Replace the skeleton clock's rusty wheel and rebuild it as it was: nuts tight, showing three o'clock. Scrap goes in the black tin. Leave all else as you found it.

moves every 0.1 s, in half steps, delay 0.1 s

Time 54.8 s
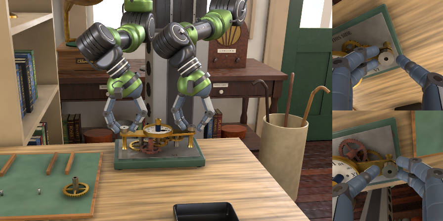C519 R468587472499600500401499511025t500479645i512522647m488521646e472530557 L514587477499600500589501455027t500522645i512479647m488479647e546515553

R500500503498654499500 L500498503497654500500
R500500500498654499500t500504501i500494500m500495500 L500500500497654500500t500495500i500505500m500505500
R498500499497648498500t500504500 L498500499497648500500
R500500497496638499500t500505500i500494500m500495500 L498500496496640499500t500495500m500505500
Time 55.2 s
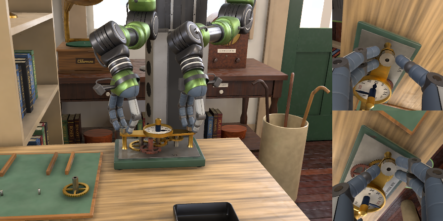C519 R468587472500600502441498581021t500481646i512519647m488517646e474530569 L514587477500600502526502404022t500520645i512481646m488481647e555522564

R500498497494604501500t500501500i500499500m500495500 L500500497494606501500t500501500i500505500m500505500
R501498498494562501500t500502499i500498499m500498499 Lt500501500i500502500m500501500
R503500500497500500500t500506498i500495498m500496498 L503500500497500500500t500496499i500503499m500502499
R503502502500444500500t500509497i500492497m500493497 L503500500500442500500t500492498i500505498m500505498
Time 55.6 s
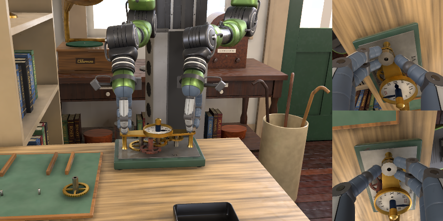C519 R468587472500600500491500600018t500482646i512518647m488517647e474529575 L513587477500600500472500404020t500519646i512482647m488483647e560525569

R503502502500398500500i500492497m500492497 L504502501500398500500t500490496i500507497m500507497
R504500501500370500500i500492497 L504502501500370500500t500492497
R504500501498354499500t500508497 L506500502498354499500t500493498i500506498m500507498
R506500502498346499500 L505500503498346499500t500495499i500504499m500506499
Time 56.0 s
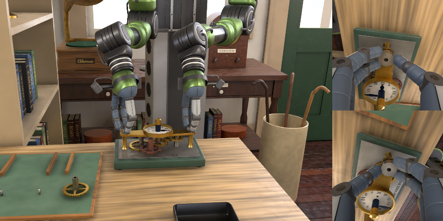C519 R468587472499600501443499582016t500483645i512517647m488516646e475529572 L513587477499600501524501403016t500517645i512484646m488483646e557524567

R505500503498342499500 L505500503498342499500t500494498m500506498
R503500502498342499500 L505500503498342499500t500493498i500505499m500507498
R503498502500360497500 L505500503498360499500t500492497
R504498501500404497500 L505500503500406497500i500506498
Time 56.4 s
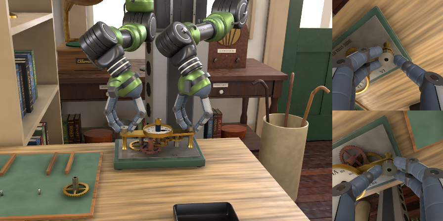C519 R468587473499600499401499512016t500484645i512517647m488516646e473530561 L514587477499600500589501454016t500517645i512484647m488484647e549517557

L503500502500450497500
L503500502
Lt500494498i500505498
Lm500506498
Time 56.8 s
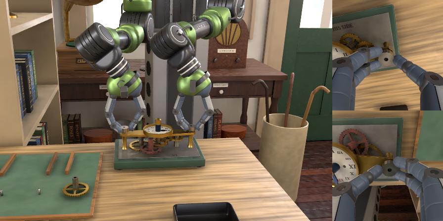C519 R468587473501600499402500481016t500484645i512517647m488517647e471530554 L514587477500600499599500483016t500517645i512484647m488483647e545512550

Rt500506498i500493498 Lt500495499i500504499m500505498
R503500500502504501500t500502499i500497499m500497499 L503500502500506500500t500498499i500502499m500502499
R503500500502514501500t500499500i500501500m500501500 L503500502500514500500t500501500i500499500m500499500
R503500500500544500500t500498500i500502500m500502500 L502500501500544500500t500502500i500499500m500499500
R503500500499584502500t500497500i500503500m500502500 L501500498500582500500t500503500i500498500m500498500
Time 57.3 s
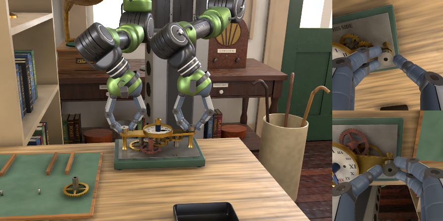C519 R469587473501600500402500482018t500483645i512519647m488518647e471530554 L514587477500600500598500481018t500517645i512482647m488482647e545512551

R501502498499620502500t500496500m500502500 L500502500500618500500t500504500i500498500m500497500
R500500500500642500500 L500502500500640500500t500502500i500498500
R499500502498652499500m500500499 L499500502497650500500t500501500
R499500502498654499500t500501501i500496500m500496500 L499500502497654500500t500498500i500504499m500504499
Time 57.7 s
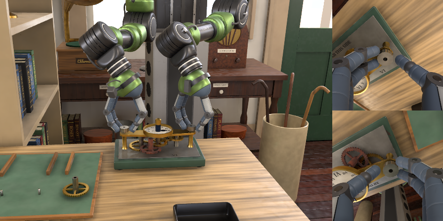C519 R469587472499600500406499534025t500480645i512521647m488522647e473530562 L514587477500600501575501434025t500521645i512479647m488479647e550519558

R499500502498650499500t500504501i500494500m500494500 L500500500496650499500t500496500i500506499m500506499
R498500499497642500500i500494500 L498500499497642500500i500506500m500506500
R500500497496618499500t500505500i500499500m500494500 L500498497494618501500t500501500i500505500m500505500
R501500498494576501500t500501499i500500499m500494499 L500498497496576502500t500499500i500501500m500501500
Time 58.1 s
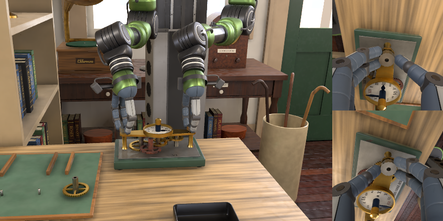C519 R468587472500600502461498592019t500481646i512518647m488517647e475529573 L514587477500600501503501400019t500519645i512483647m488483647e558524567

R501500498494520501500t500503499i500496499m500498499 L501500498496520502500t500496499i500503499m500502499
R503500500497460500500t500506498i500492498m500496498 L503500500499458502500t500493498i500506498m500505498
R502500501499412502500t500508497i500491497m500494497 L504502501500410500500t500492497i500508497m500507497
R504500501499376502500t500507498m500495498 L504502501500376500500i500507497
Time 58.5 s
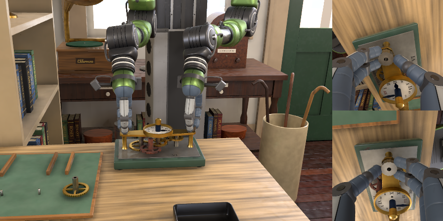C519 R468587472500600500485500599017t500483646i512518647m488516647e474529575 L513587477500600500478500402017t500517645i512483647m488483647e560525569

R504500501499358502500i500492498 L504500501500358500500t500495498i500505498m500505498
R504500501498348499500m500495498 L504500501498348499500
R504500501498344499500t500508497i500491497m500494498 L506500502498344499500
R504500501500342497500t500508497i500490497m500493498 L505500503498344499500
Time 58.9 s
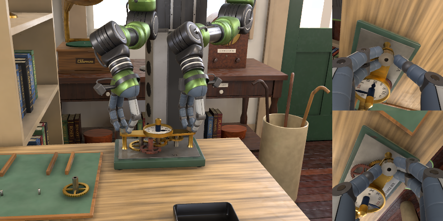C519 R468587472499600500425499566016t500483645i512518647m488516647e474530568 L514587477499600501547501412017t500517645i512484647m488484646e554522563

R504500501501350498500t500506498i500492498m500495499 L505500503498350499500t500496499i500504499m500504499
R504498501501390498500t500502499i500497499m500498499 L505498503500390497500t500499500i500501500m500501500
R504498501501436498500t500499500i500501500m500501500 L503498502501436498500t500501500i500499500m500499500
Rt500497501i500502500m500501500 Lt500502500i500498500m500498500
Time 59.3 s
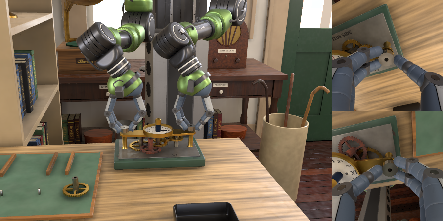C519 R468587473499600499400499492017t500484645i512518648m488517647e472530556 L514587477499600499596501473017t500517645i512483647m488483647e546514552

Rt500496500i500503499m500502499 Lt500504500i500497500m500497500
Rt500495500i500504500m500503499 L503500502t500503500
Lt500501500
hold
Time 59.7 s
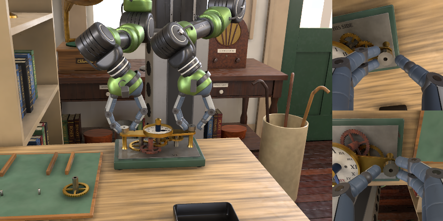C519 R469587472500600499402500481025t500480645i512521647m488521647e471530554 L514587477500600500599500484024t500521645i512480647m488480647e545512550

R499502502500508500500 L499502502500508500500
R499502502500546500500 L499502502500548500500
R499502502500592500500m500499500 L500502500500594500500
R502500501500630500500 L500502500498632499500t500501500i500499499
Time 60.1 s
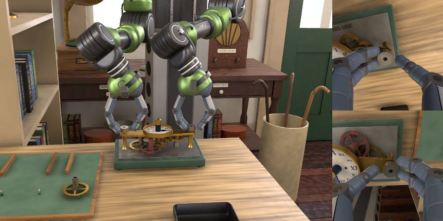C519 R469587472500600500401500486028t500478645i512523648m488522646e471530554 L514587477500600500598500478024t500521645i512479647m488479647e545513551

R500498503500648500500i500500499 L502500501498648499500
R502498501498656499500i500499499 L500498503497654500500i500499500m500499500
R500500500498656499500t500504500i500494499m500496500 L500500500497654500500t500497501i500504501m500505500
R498500499496648499500t500505500 L498500499497648500500m500506500
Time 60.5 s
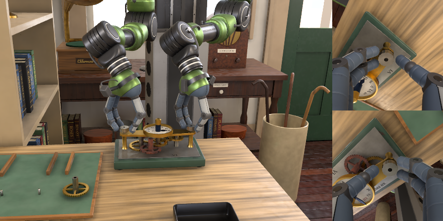C519 R468587472499600501418499557027t500478645i512522647m488522646e474530566 L514587477500600501557501418026t500522645i512479646m488479647e552521562

R498500499496640499500t500505500i500495500m500495500 L498500499496640499500t500496501i500505500
R500500497494608501500t500505500i500500501m500495500 L500498497494610501500t500499500i500507500m500506500
R501500498494568501500t500499500i500501500m500495500 L501500498494568501500t500500499i500506499m500501499
R503500500497506500500t500501499i500498499m500500499 L503500500496508502500t500496499i500503499m500503499
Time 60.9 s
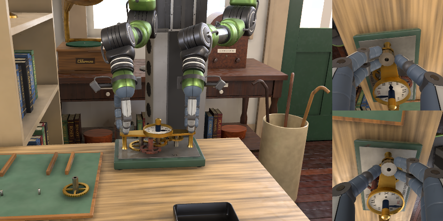C519 R468587472500600501480499598019t500482646i512518647m488517647e474529575 L513587477500600501484501401019t500519646i512483647m488484647e560525568

R503500502499448502500t500504498i500494498m500497498 L503500500499448502500t500493498i500505498m500505498
R503502502502402501500t500507498i500493498m500495498 L503502500502402501500t500490497i500507497m500508497
R504500501500372500500 L503502500502372501500i500507497m500509497
R504500501498356499500 L504500501500354500500t500493498i500505498m500507498
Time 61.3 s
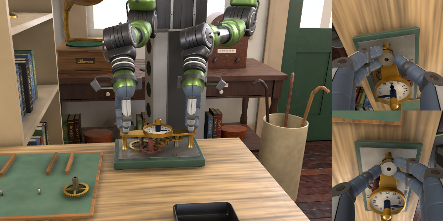C519 R468587472499600501469499595017t500483645i512518647m488516646e474529574 L513587477500600500494500400017t500517646i512484647m488484647e559525568

R504500501497346498500t500507498i500494498 L503500502498346499500i500506498m500508498
R503500502497342498500i500493498m500495499 L505500503498344499500
R503500502498342499500t500508497i500492497m500494498 L505500503498344499500i500505498m500507497
R503500502500356500500 L505500503500358497500m500507497
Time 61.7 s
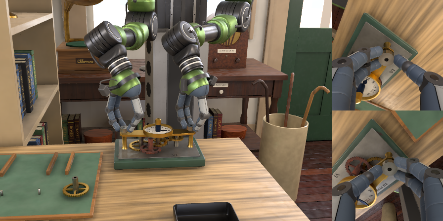C519 R468587472499600500410499544016t500484645i512518647m488516646e474530564 L514587477499600500568501427016t500517646i512484647m488484647e551520560

R504500501501400498500 L506500502500400497500
L504500501500444497500
Li500506498
R503500500500494500500 L503500502500494500500t500493497i500507498m500509497
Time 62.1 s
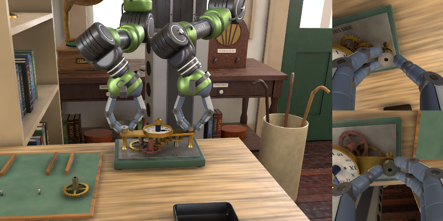C519 R469587473500600499401500483016t500485645i512518647m488517646e471530554 L514587477500600499598500481016t500517645i512483647m488483647e545513551

Lt500492497i500508498
Lm500510497
Rt500506498i500492498 Lm500509497
R504500498499504502500t500502499i500496499m500497499 L502500501500504500500t500497499i500503499m500504499
R504500498499510502500t500499500i500501500m500501500 L503500500500512500500t500501500i500499500m500499500
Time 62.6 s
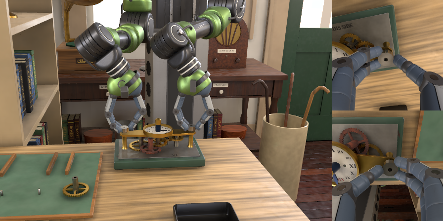C519 R469587473501600500402501480016t500485645i512519647m488517646e471530554 L514587477500600499599500484016t500517645i512483647m488483647e545512550

R502500497499540502500t500498500i500502500m500502500 L503500500500542500500t500502500i500498500m500498500
R502500497500580500500t500497500i500503500m500502500 L501500498500580500500t500503500i500497500m500497500
R500502497500616500500t500497500i500503500m500502500 L500502500500616500500t500504500i500497500m500497500
R500500500500640500500i500501500 L500502500500638500500i500498499m500497500
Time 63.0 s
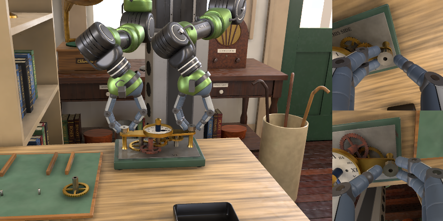C519 R469587472500600499400500497021t500483645i512521647m488521647e472530556 L514587477500600500594500466021t500519645i512480648m488481647e546514553

R499500502500650500500 L499500502498650499500
R499500502498656499500t500500501i500498500m500497500 L499500502497654500500t500499500i500504499m500504499
R499500502497652500500t500503501i500494500m500494500 L499500502497650500500t500495500i500506500m500507499
R498500499496644499500t500504501 L500500500497642500500
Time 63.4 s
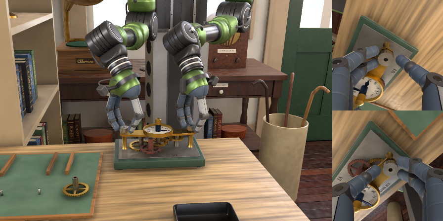C519 R468587472500600501427499568024t500481645i512522647m488522647e474530568 L514587477500600501544501410025t500521645i512479647m488479647e554522563

R500500497494622501500t500505500i500494500m500494500 L500498497494620501500t500495500i500505500m500506500
R500498497494580501500t500500499i500500499m500494500 L500500497494580501500t500501500i500506500m500500499
R503500500497526500500t500504499i500497499m500497499 L501500498496528502500t500498499i500503499m500503499
R503500500497464500500t500507497i500494497m500495497 L503500500499464502500t500495498i500505498m500506498
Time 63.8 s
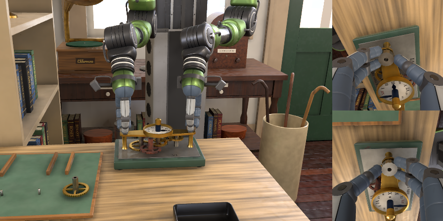C519 R468587472500600501488499599018t500483646i512518647m488517648e474529575 L513587477500600500477500403018t500518646i512483648m488483647e560525569

R503502502500416500500t500510496i500490497m500493496 L503502500502414501500t500491497i500507497m500508498
R503502502500380500500t500506498i500493498m500495498 L503500500502378501500t500491497i500507497m500508497
R504500501500358500500 L504500501500358500500t500493497
R504500501498348499500t500506498 L503500502498348499500t500492497m500508497
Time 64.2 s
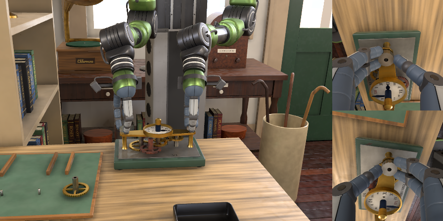C519 R468587472500600501459499591016t500484645i512518647m488516646e474529573 L514587477500600501507501400016t500517645i512484647m488483647e558524567

R504500501497344498500t500507497i500492498m500494498 L503500502498344499500
R503500502497342498500t500508497 L503500502498344499500
R503500502498348499500t500506498i500493498m500494498 L505500503498348499500t500494498i500505498m500506498
R504498501501386498500t500502499i500497499m500498499 L503498502500386497500t500498499i500502499m500502499
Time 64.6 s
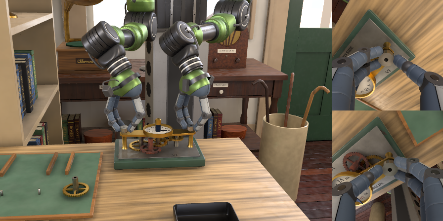C519 R469587472499600500405499531016t500485645i512518647m488517647e473530562 L514587477498600500578501438016t500517645i512484647m488483647e550518558

R503498500501432498500t500499500i500501500m500501500 L504498501500432497500t500501500i500499500m500499500
Rt500497500i500502500m500501500 L504498501501470498500t500502500i500498500m500498500
Rt500496500i500503500m500502500 Lt500503500i500497500m500497500
Rt500496500i500504500m500503500 L503500502t500503500m500497500
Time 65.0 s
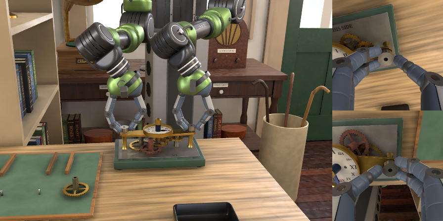C519 R469587472501600499402501481020t500483645i512520647m488519647e471530554 L514587477500600499598500482020t500518645i512482647m488481647e545513551

Ri500502500
Rm500501499 Li500500499
R500502503499506502500 L500502503500506500500
R500502500500542500500 L499502502500544500500
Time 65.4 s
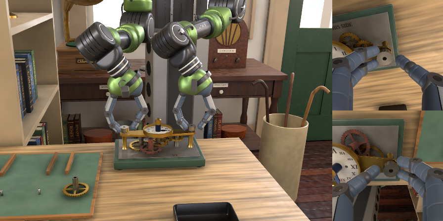C519 R469587472500600500402500480026t500479645i512523647m488523647e471530553 L515587477500600499599500484025t500521645i512479647m488479647e545512550

R500502500500590500500m500499500 L499502502500590500500
R500500500500628500500 L499502502500628500500
R500500503500648500500 L500500503498648499500
R500498503498654499500 L502498501498654499500t500501500i500499500
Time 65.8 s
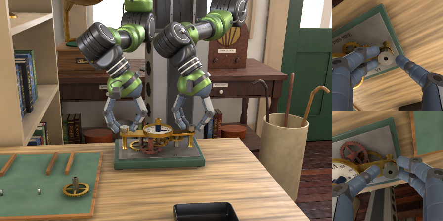C519 R469587472500600500401500516026t500479645i512523647m488522647e472531559 L514587477499600500586501450025t500521645i512479646m488479647e548517556

R499500502498656499500t500502500i500495499m500497500 L500500500498656499500t500498501i500502501m500504500
R498500499497650500500t500504500i500494499m500495500 L500500497496648499500t500496501i500504501m500506500
R498500499497642500500i500494500m500495500 L498500499496640499500t500496500i500505500m500506500
R500498497494612501500t500504500i500495500m500495500 L500500497494612501500t500494500i500506500m500506500
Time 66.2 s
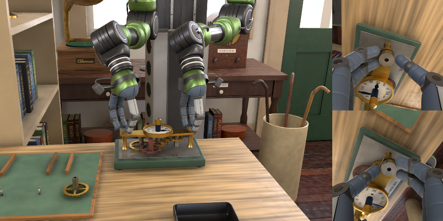C519 R468587472500600502446498584022t500481645i512519646m488520647e475530571 L514587477500600502520502402022t500520646i512480647m488481647e557523566

R501498498493572500500t500499500i500501500m500498500 L500500500496572502500t500499500i500506500m500501500
R503500500496514499500t500502499i500498499m500497499 L503500500499514502500t500498499i500503499m500503499
R504500501497454500500t500505498i500495498m500494498 L504502501499454502500t500495497i500505497m500507497
R504502501502406501500t500508497i500492497m500493497 L504502501502406501500t500491497i500507497m500509497
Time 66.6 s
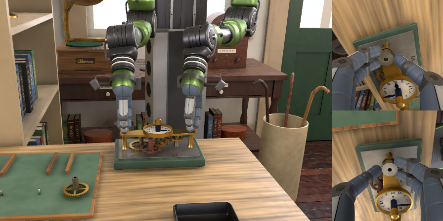C519 R468587472500600499491501600019t500482645i512519647m488518647e474529576 L513587477500600500473500404018t500518646i512483648m488483648e561525569

R504502501502372501500t500506498i500494498m500495498 L504502501500374500500t500493498i500505498m500507498
R504500501500356500500t500504499i500496499m500497499 L504500501500356500500t500494498i500504499
R506500502498346499500t500504499i500495499m500496499 L503500502498348499500
R506500502497344498500t500505498 L503500502498344499500m500507497
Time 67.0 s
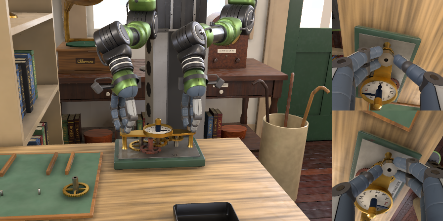C519 R468587472499600501438498579017t500484644i512517646m488517646e474530570 L514587477499600501530501405016t500517645i512484647m488483647e556523565

R506500502498342499500t500506498i500493498m500494498 L503500502498344499500
R503500502500352497500 L503500502498354499500
R503500502501394498500 L503498502500396497500t500494498m500508498
L504498501500440497500t500493497i500506498m500509497
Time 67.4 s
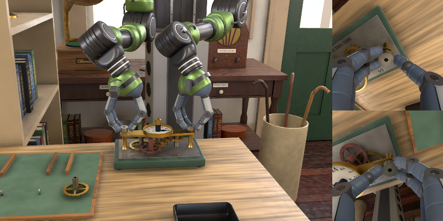C519 R469587472499600499400499506016t500484644i512518647m488518647e472530558 L514587477499600500591501459016t500517645i512484647m488483647e547516555

R503500500501476498500 Lt500492497
hold
Lm500510497
hold
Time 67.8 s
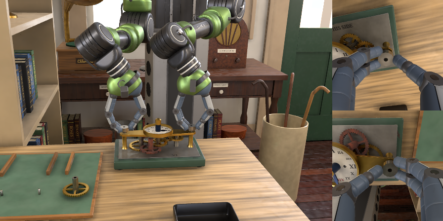C519 R468587473500600499402500480016t500484644i512517647m488518647e471530554 L514587478500600499599499484016t500516645i512484647m488483647e544512550

R503500500 Lt500493498
R503500500499504502500t500502499i500497499m500497499 L503500500500506503500t500497499i500503499m500505499
R503500500499510502500t500499500i500501500m500501500 L503500500499512502500t500501500i500501500m500500499
R504500498499538502500t500498500i500502500m500501500 L501500498499538502500t500502500i500499500m500499500
R502500497502576501500t500497500i500503500m500502500 L501502498500576500500t500503500i500498500m500498500
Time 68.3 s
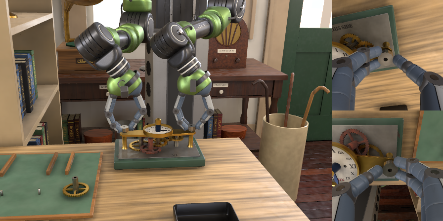C519 R469587472501600499402500481018t500484644i512518647m488519647e471530554 L514587477500600500598500482018t500517645i512482647m488482648e545512550

R501502498502614501500t500497500m500502500 L500502497500612500500t500504500i500497500m500497500
R500502500500638500500t500498500 L500502500500638500500i500498499
R499500502498650499500 L499500502500650500500i500499499
R498500503498656499500t500498501i500499500m500498499 L499500502497654500500i500503499m500503499
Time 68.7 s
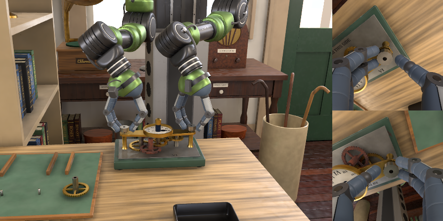C519 R469587471499600500405499530024t500481644i512521647m488523647e473530561 L514587477500600501578501438025t500521645i512479647m488479648e549518558

R498500503498652499500t500502501i500494500 L499500502497650500500t500496500i500505500m500507499
R499500502497644500500 L498500499496644502500i500505500
R501500498494624501500t500504501i500499500 L498500499494624501500i500505500m500506500
R501498496494586501500t500499500i500498499 L500500497494586501500t500501500i500505500m500500499
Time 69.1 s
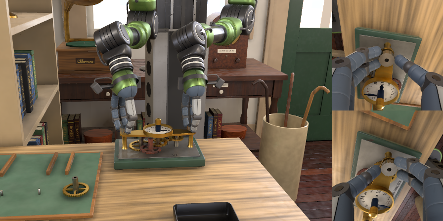C519 R468587472500600502458498591022t500481645i512518647m488521646e475529572 L514587477500600502507502400019t500519645i512482647m488483647e558524567

R501500498494534501500t500502499i500496499m500498500 L501500498496534502500t500499500i500502499m500502499
R502500501497472500500t500506498i500493498m500495499 L503500500499470502500t500496498i500504498m500505498
R503500502499420502500t500508497i500491497m500494498 L503500500502420501500t500492497i500507497m500508497
R504500501502382501500t500505498i500492497m500496499 L504500501502382501500t500492497m500508497
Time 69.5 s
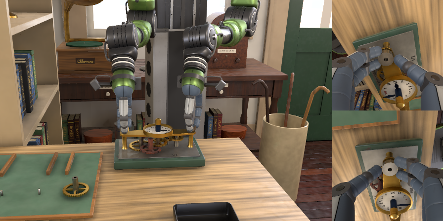C519 R468587472500600500487500599019t500483645i512518647m488519646e474529575 L513587477500600500476500403018t500518645i512483647m488483647e560525569

R506500502500360500500m500498500 L504500501500360500500t500495499i500504499m500506499
R506500502498350499500i500493498 L504500501498348499500t500496499
R506500502497344498500t500504499 L504500501498344499500m500506498
R503500502498342499500i500492498 L503500502498342499500t500495498i500505498m500507497
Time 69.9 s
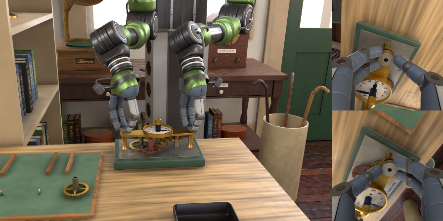C519 R468587472499600501427499569017t500484644i512518647m488518646e474530568 L514587477499600501543502410017t500517645i512484647m488483647e554522564

R503500502498346499500i500493498 L505500503498346499500t500495499m500506498
R503500502501382498500t500502499i500497499m500499499 L504498501500380497500t500498500i500502500m500502500
R504500501501428498500t500499500i500501500m500501500 L504498501t500501500i500499500m500499500
Rt500498500i500502500m500502500 L504500501501468498500t500502500i500498500m500498500
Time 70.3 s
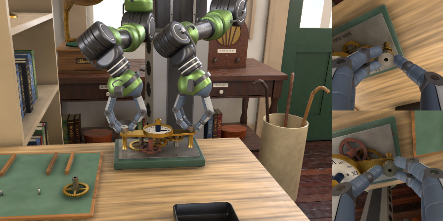C519 R469587472499600499400499494017t500484645i512518647m488519646e472530556 L514587477499600499595501470017t500517645i512483647m488483647e546514553

Rt500496500i500503500m500503500 Lt500504500i500498500m500497500
R502500501t500497500 Li500498500m500497500
Lt500502500
Li500500499
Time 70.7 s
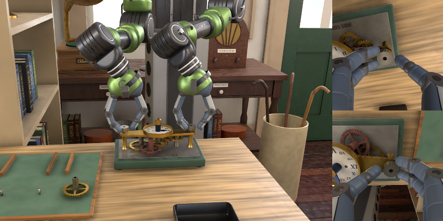C519 R469587472500600500402500480024t500481645i512521647m488522646e471530553 L514586477500600499599500484024t500520645i512479647m488480647e545512550

R499500502500504500500m500499500 L499502502500504500500
R500502500500538500500 L499502502500538500500
R500502500500584500500 L499500502500586500500
R502502501500626500500 L499502502500626500500
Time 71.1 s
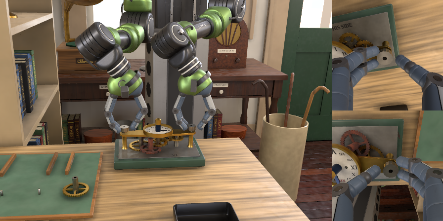C519 R469587472500600500401500484025t500480645i512522647m488522646e471530554 L514587477500600500598500480025t500521645i512479647m488479647e545512550

R500498503498646499500 L500500503498646499500
R500498503497654500500 L500500503497654500500i500499500m500499500
R499498502497656500500t500500501i500495499m500498500 L500500500497654500500t500499500i500502500m500504499
R498500499497650500500t500503501i500493499m500496500 L498500499497650500500t500496500i500505500m500506499
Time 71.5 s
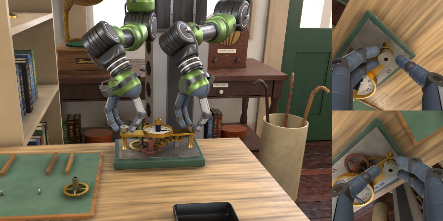C519 R468587472500600501415499553025t500480645i512522647m488522646e474530565 L514587477499600501560501420025t500521645i512479646m488478647e552520561

R500500497496642499500m500496500 L498500499496642499500
R500500497496616499500t500505500i500499500m500496500 L500500497494618501500t500496500i500505500m500505500
R501500498496576499500t500499500i500501500m500496500 L501500498494576501500t500502500i500505500m500499500
R503498500496520499500t500501499i500498499m500499500 L503500500497520500500t500499499i500502499m500501499
